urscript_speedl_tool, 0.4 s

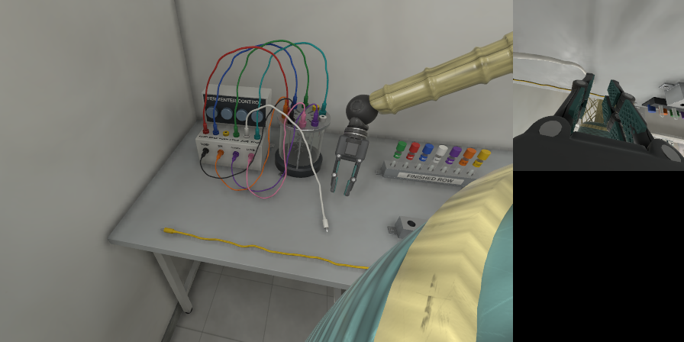R 241 519 519, -25 77 -59, 92 0 -39, 26. Base. Camera 602, -1 66 75, 100 1 0

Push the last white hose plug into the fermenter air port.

speedl(in_tool([-0.074, -0.023, 0.121, 0.03, -0.31, 0.03]), a=5)
rq_move(160)
set_base([0.000, 0.000, 0.000])
